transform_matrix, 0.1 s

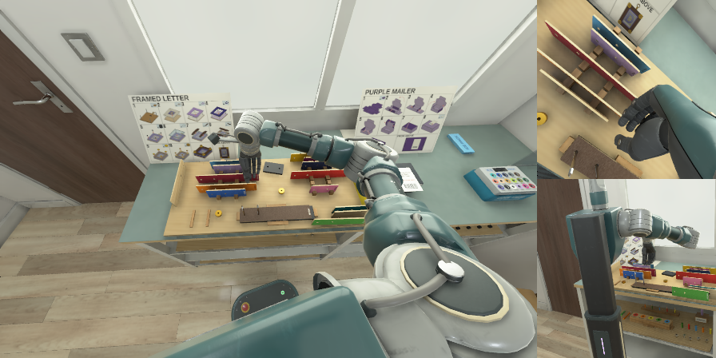R 501 -66 918, -48 15 -86, 86 -13 -50, 12, tips 15 33 125, 21 60 126, 4 60 125, -12 61 122, -27 63 109. Base. Head -18 56. Camera 122 -25 1466, 53 -17 -83, -31 -95 0
matrix: 0.186 0.856 -0.483 0.501 0.980 -0.129 0.150 -0.066 0.066 -0.501 -0.863 0.918; gripper: 0.012; thumb: 0.015 0.033 0.125; index: 0.021 0.060 0.126; middle: 0.004 0.060 0.125; ring: -0.012 0.061 0.122; little: -0.027 0.063 0.109
base: 0.000 0.000 0.000
head: -0.319 0.977

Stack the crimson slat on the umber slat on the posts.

matrix: 0.164 0.950 -0.268 0.536 0.985 -0.144 0.093 -0.034 0.050 -0.279 -0.959 0.919; thumb: 0.015 0.034 0.125; index: 0.021 0.059 0.126
